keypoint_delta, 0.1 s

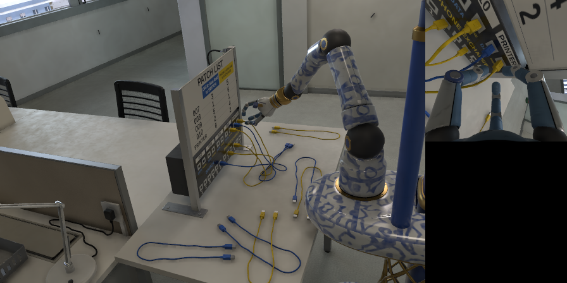R 68 744 1576, -75 56 34, 10 -42 90, 30, tips 0 -24 146, 18 10 145, -21 12 146. Base. Camera 938, -6 47 88, 99 12 0

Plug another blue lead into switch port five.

R539487481504507497506504506t500499500i503502501m499500500 B500500500
